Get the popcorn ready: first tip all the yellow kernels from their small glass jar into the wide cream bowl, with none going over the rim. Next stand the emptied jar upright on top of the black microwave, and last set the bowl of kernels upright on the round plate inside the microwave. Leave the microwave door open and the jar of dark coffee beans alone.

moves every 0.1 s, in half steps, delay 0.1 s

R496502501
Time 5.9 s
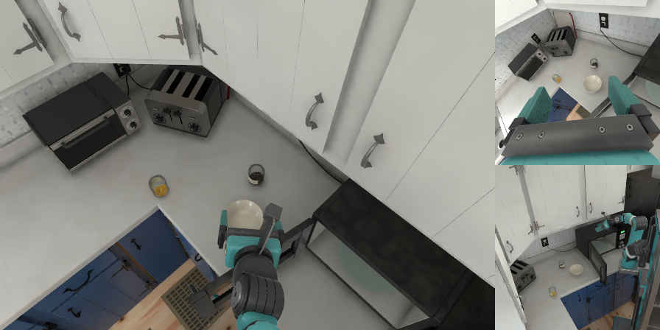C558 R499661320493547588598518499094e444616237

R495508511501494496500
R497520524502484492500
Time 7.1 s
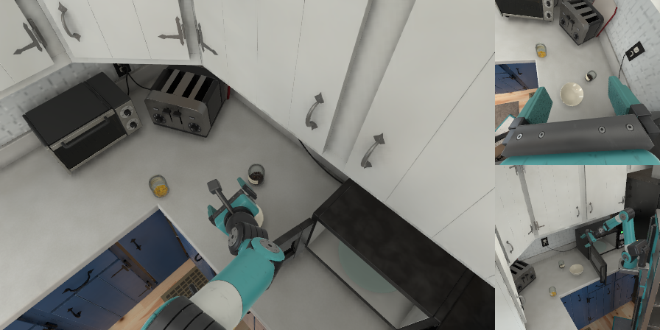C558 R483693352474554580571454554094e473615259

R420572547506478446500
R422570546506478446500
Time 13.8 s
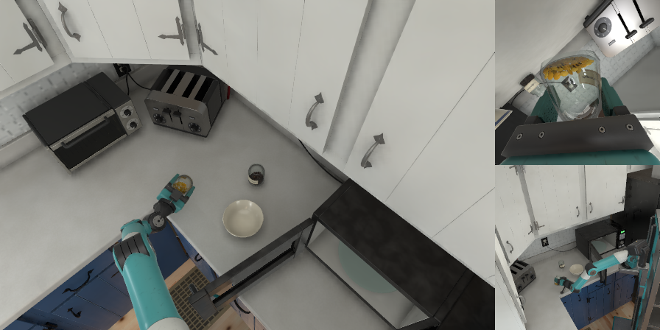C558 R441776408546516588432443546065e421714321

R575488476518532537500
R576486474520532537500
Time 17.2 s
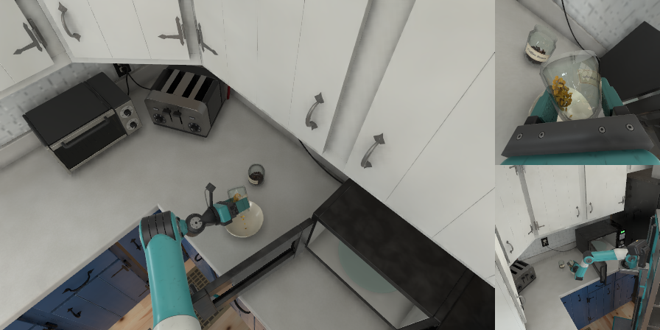C558 R493772385581522555553431451065e438701329

R500494482532508520500
R500494482532508520500
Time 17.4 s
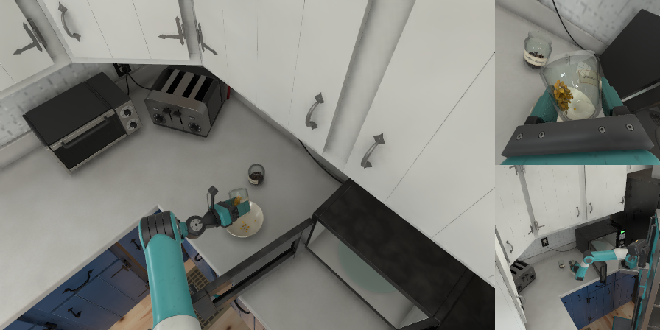C558 R493771383581521555556442441065e438700329

R500496482533508518500
R498498481533508518500
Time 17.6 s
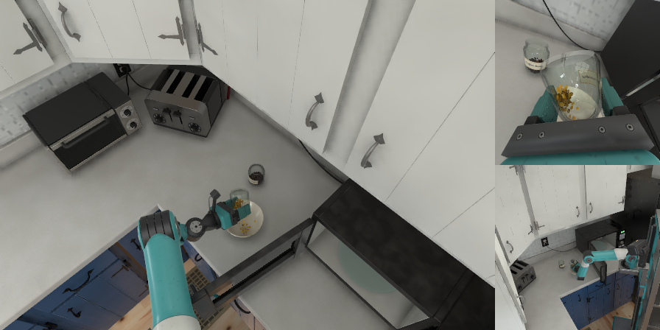C558 R493770381581521555558453433065e438699329

R496496483533508518500
R495496485533508518500
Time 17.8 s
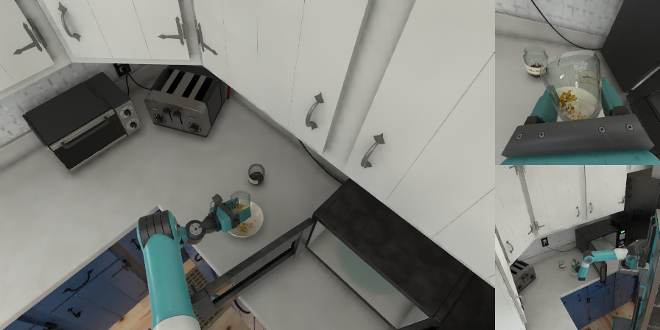C558 R493770379581520555559466426065e437699329

R495498487531506517500
R494500490524504514500
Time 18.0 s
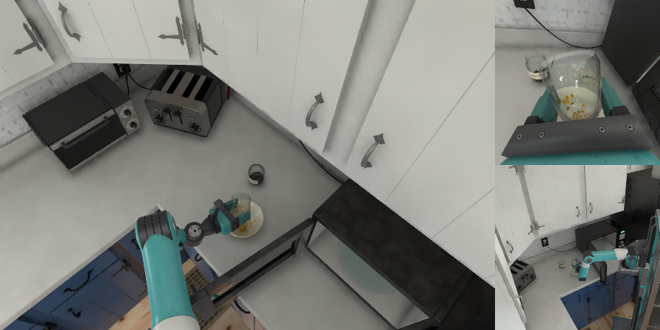C558 R493770378581519555558476422065e437699329

R493500494517504508500
R495500497509502504500
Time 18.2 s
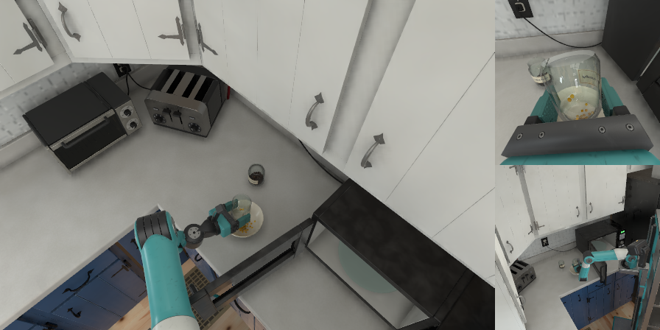C558 R493769376581518556558489419065e436699328

hold
hold
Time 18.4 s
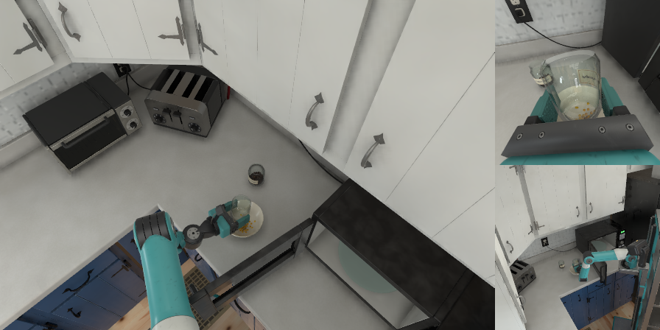C558 R492769376581518556558491419065e436699328

R498502500
hold
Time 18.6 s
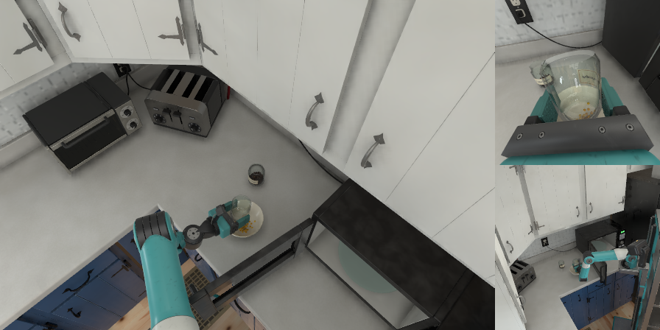C558 R493769376581518556558492419065e436699328

hold
hold
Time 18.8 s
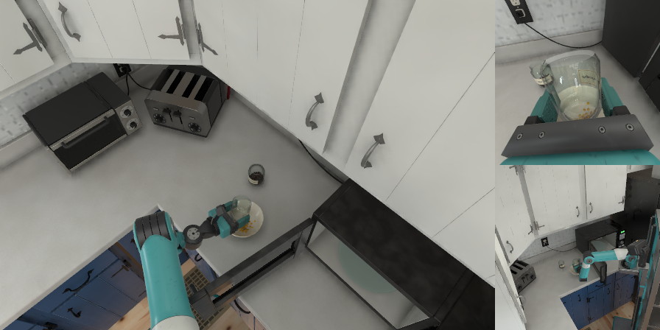C558 R493769376581518556558492419065e436699328

R500482500492500498500
R504458501479498493500
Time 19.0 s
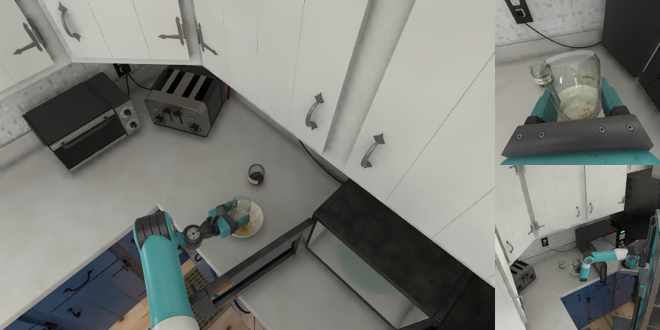C558 R493769376581518556558491419065e436697328

R512432501462494485500
R522418501448492476500
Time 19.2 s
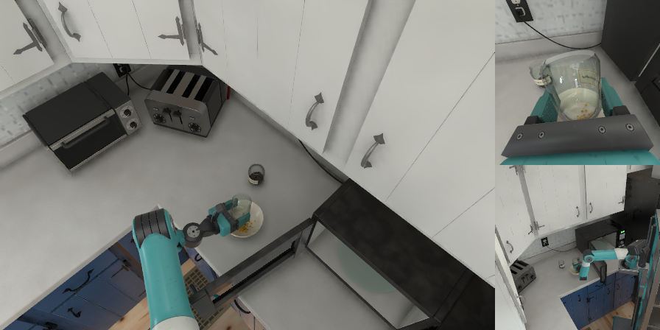C558 R494763376581521555558481421065e437689328

R531410499440490468500
R537414498436490465500
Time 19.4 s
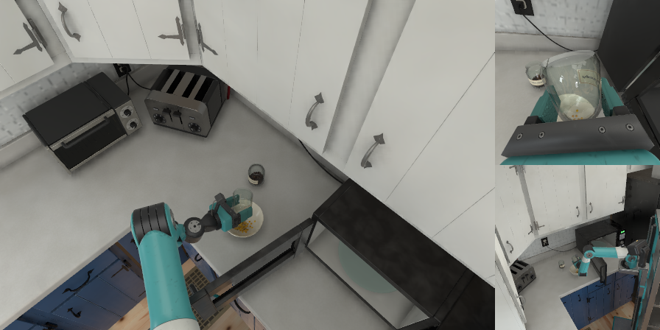C558 R497753376581524553558459430065e441677326

R540418497435488463500
R544418496433488460500
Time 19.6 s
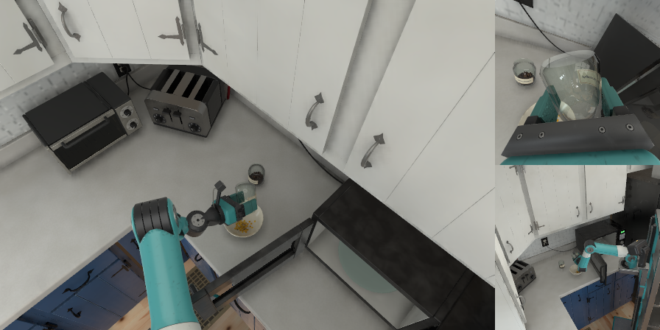C558 R501744376582525551554437444065e445669324

R547420492436486459500
R549424491437486461500
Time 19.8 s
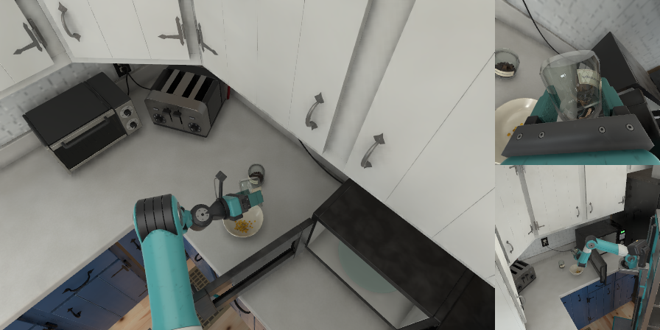C558 R506736375584525549545418465065e449661322

R555422486436484459500
R560428481436484457500
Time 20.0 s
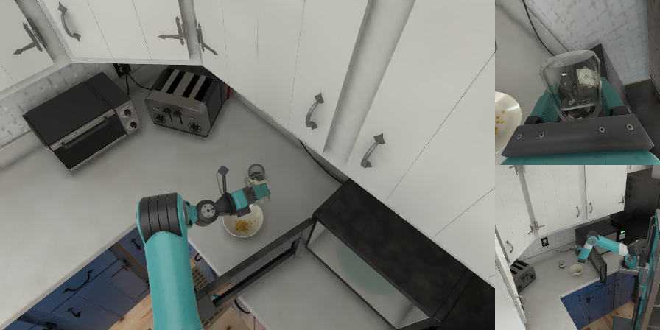C558 R510729375584524548537409482065e451658320

R565432474438484457500
R568438470440484458500
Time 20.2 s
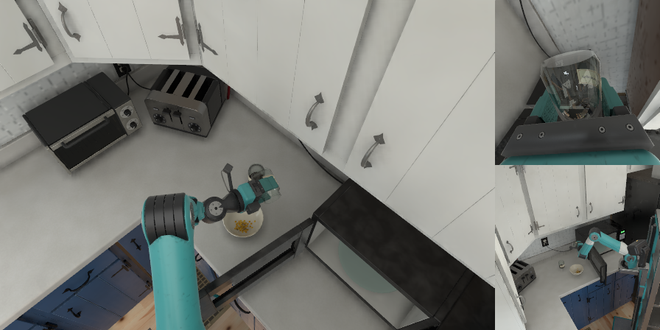C558 R517721373585522548522403507065e456652317

R570446463440484456500
R569458458440484456500
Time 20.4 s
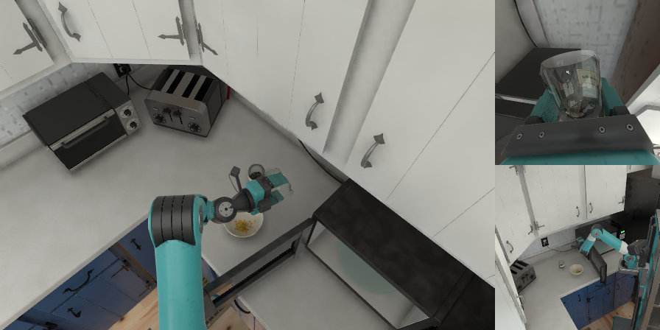C558 R527713369585519549501406535065e464644312

R568470454440484456500
R566478453440484456500
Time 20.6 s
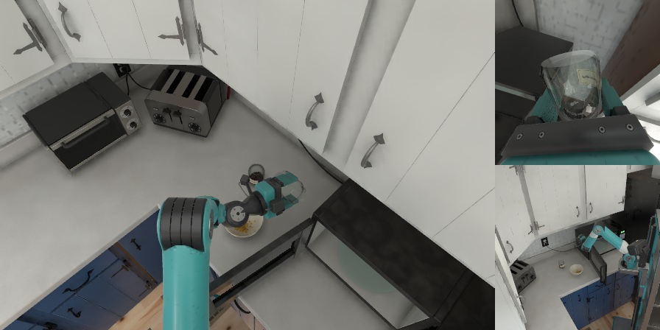C558 R533709365585516550487414549065e467643310

R562490451440484456500
R561500448440484456500
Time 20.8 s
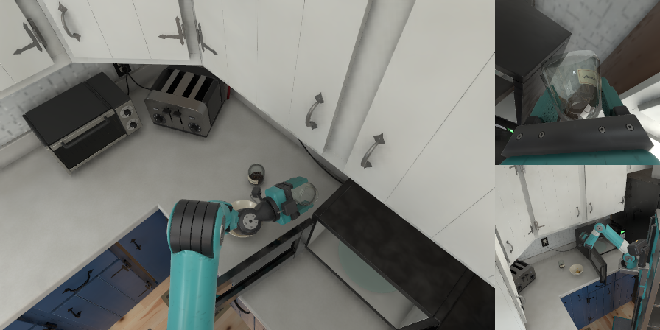C558 R543706359584513552467435569065e476640306

R563508449438486455500
R563514457442488458500
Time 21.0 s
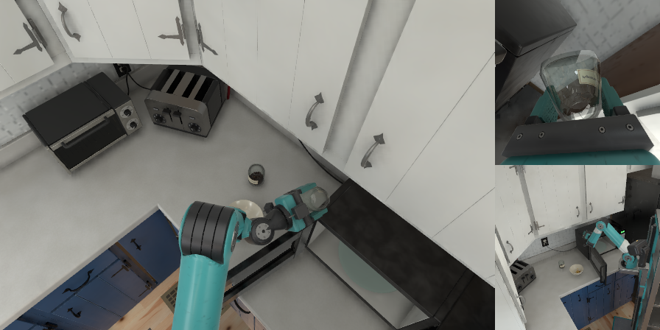C558 R550706354583510555453459578065e482639304

R570520479451490464500
R580522500463492473500
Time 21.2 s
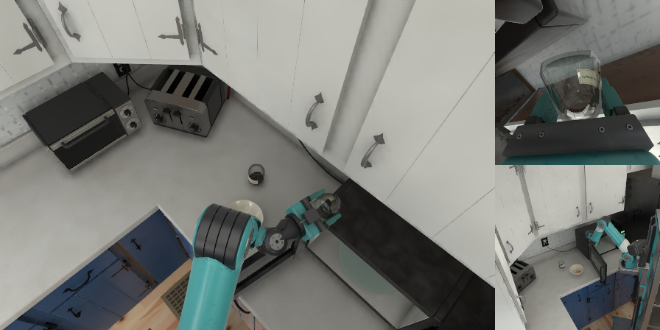C558 R555707350582510556447477582065e485639303

R571524520481494485500
R555526529491496494500
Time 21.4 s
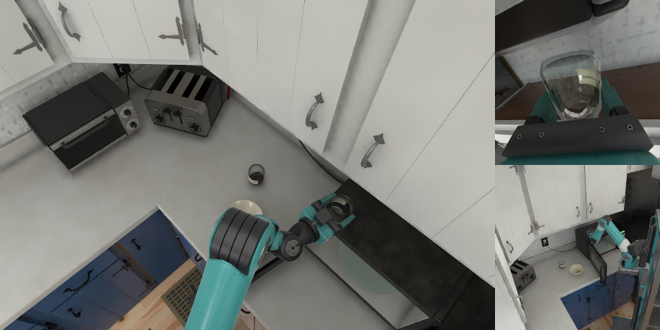C558 R567710351582509557443497582065e495642301

R527530527
R508528512500500500529
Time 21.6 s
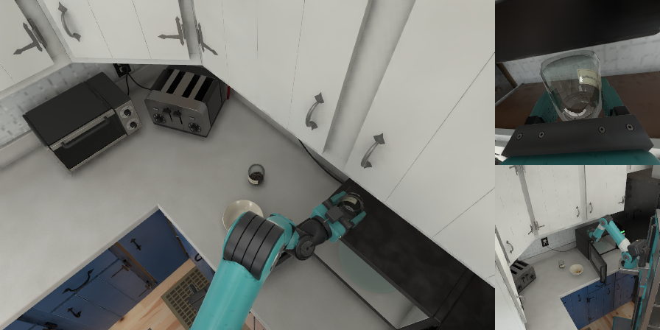C558 R572712353581508558442500581065e498643301

R495518505
hold
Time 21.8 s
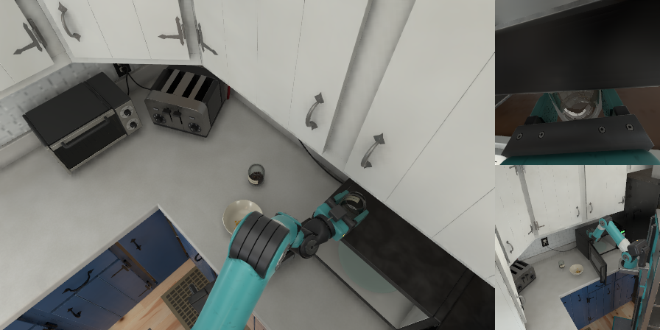C558 R574714355581508558442500581068e499645302

hold
hold
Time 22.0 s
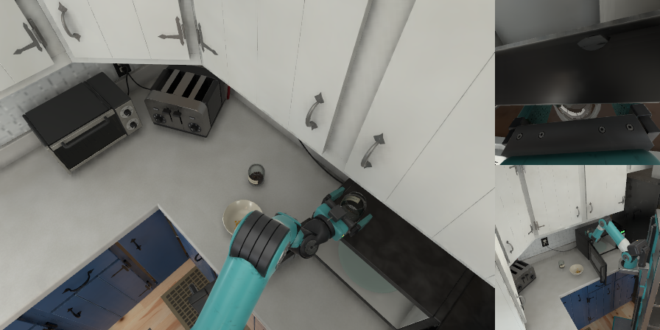C558 R574715355581508558442500581094e500646303

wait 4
R492502500
hold
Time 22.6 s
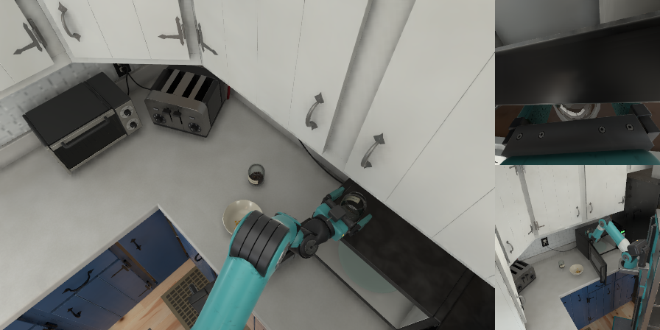C558 R574715355581508558442500581094e500646303

hold
hold
R478498489
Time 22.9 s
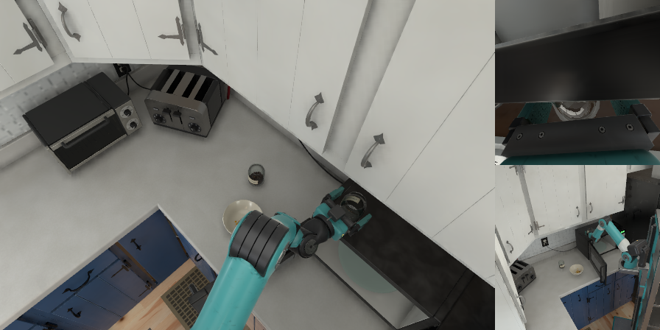C558 R573715355581508558442500581094e499646303

R458492476
R436482467503500505500
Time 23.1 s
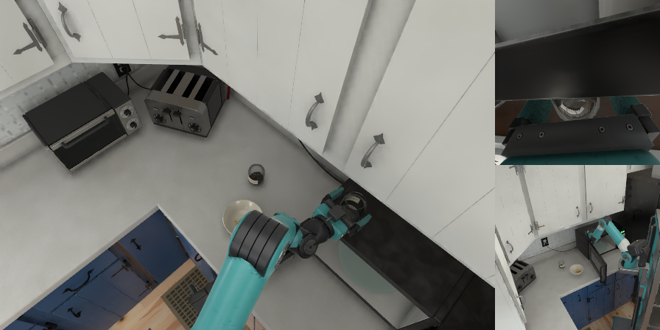C558 R572715354581509558442500581094e498645303

R416474465508500510500
R401472476520500521500
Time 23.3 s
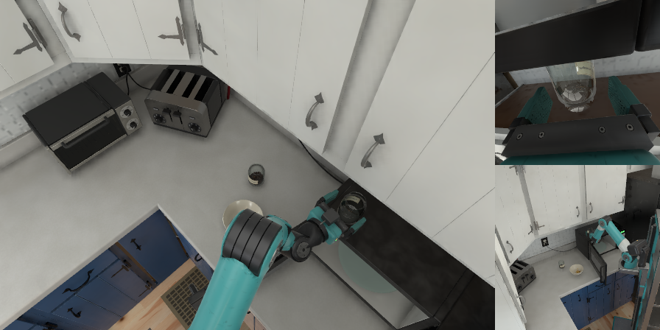C558 R564712350580510559441497581094e491640301

R396480499531502534500
R392488516541502544500
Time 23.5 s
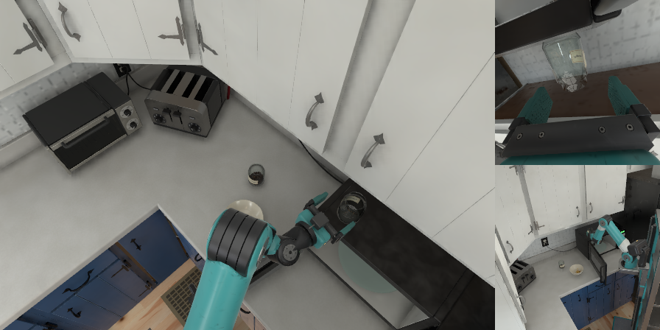C558 R554708348579512560442485580094e484637300

R389496528546502551500
R393508537545502553500
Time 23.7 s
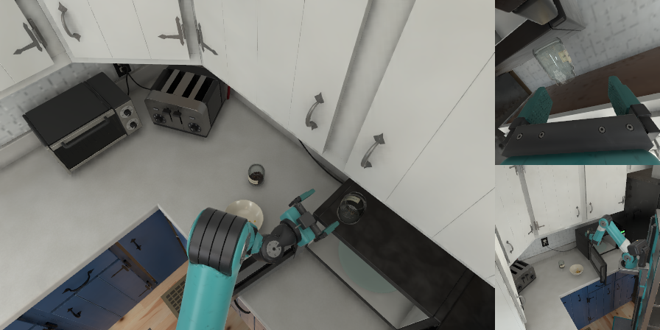C558 R543707350577516561447462576094e476634299

R398516543541504552500
R397528546539504552500
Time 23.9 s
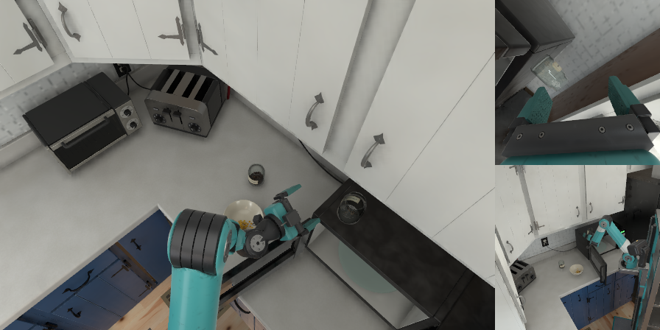C558 R535707353575520563455446571094e473633299

R400534545536504551500
R403544546532504550500
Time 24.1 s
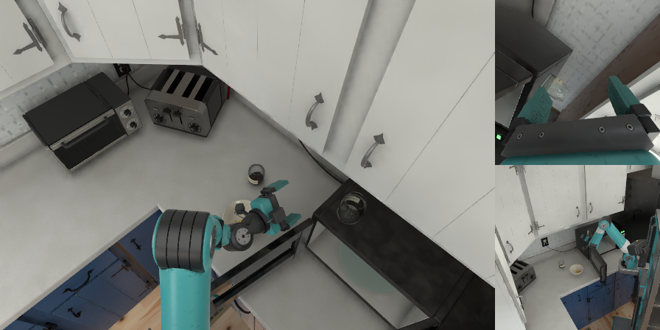C558 R522710359571526566472425560094e464633300

R406550542530504550500
R407558540527506551500
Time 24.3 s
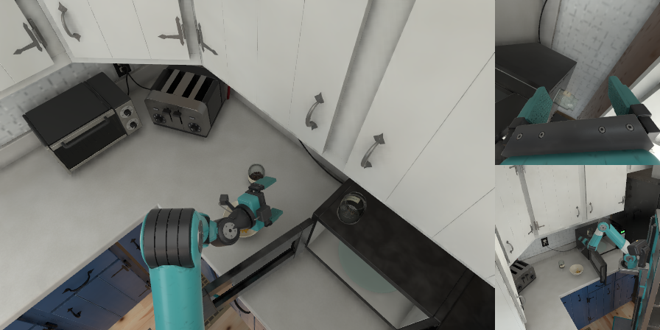C558 R512715364567531568488415551094e459635303

R410564535525508553460
R416572528525508553460
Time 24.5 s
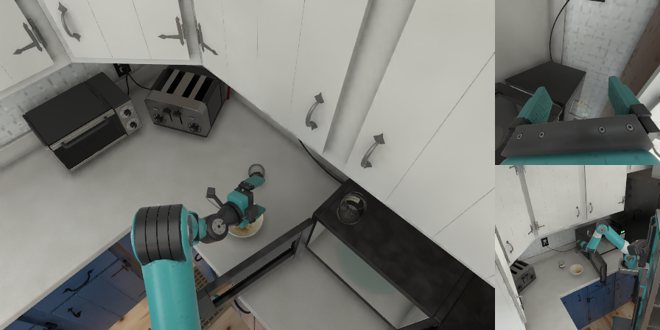C558 R504719367563536569502410544094e457637304

R417580520526510555460
R423584513526514557500
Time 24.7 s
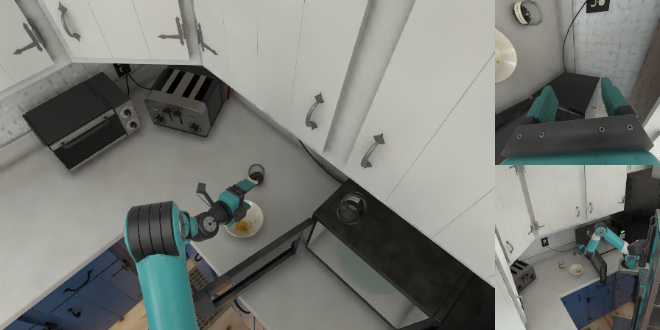C558 R496727370558541571521409535062e452640307

R427586504524516559500
R431592497523516561500
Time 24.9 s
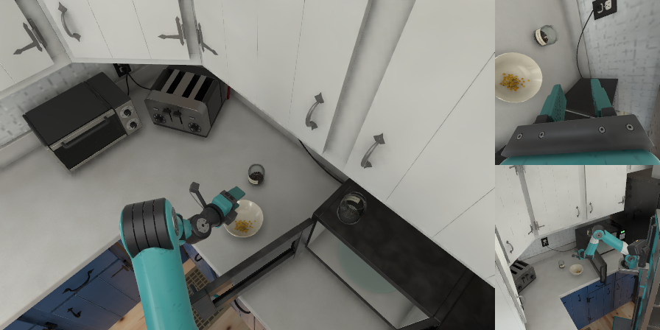C558 R486738371551547572547415522044e446647312

R437592490522518558500
R442598485520520558500
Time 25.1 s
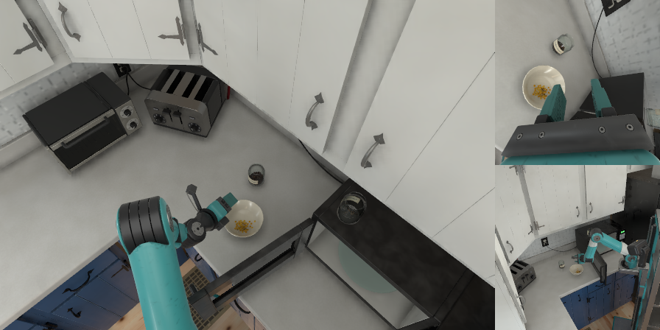C558 R480745371546550573562423514044e445650314

R448596484517518553500
R461598489513516544500
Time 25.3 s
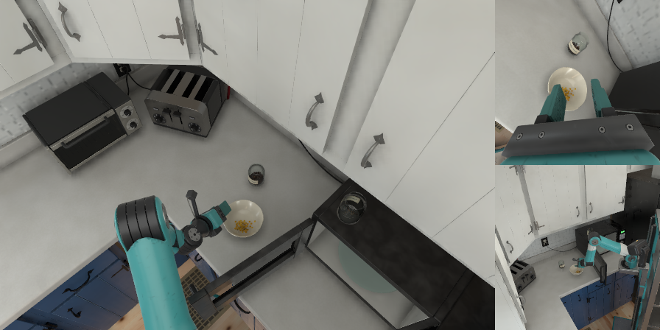C558 R474755369540554574578437504044e441657317

R474592496507512530500
R487574501504506517500
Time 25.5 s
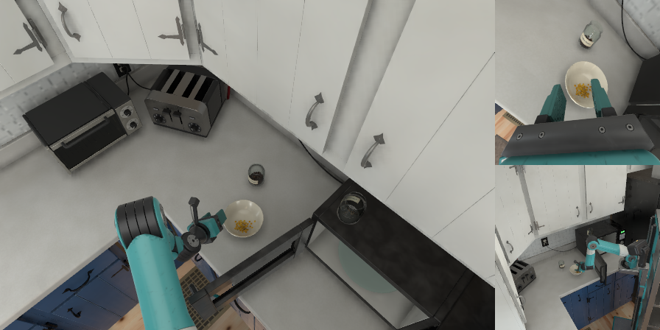C558 R470768368534558574589454494044e437669322

R495550505502502509500
R499526504
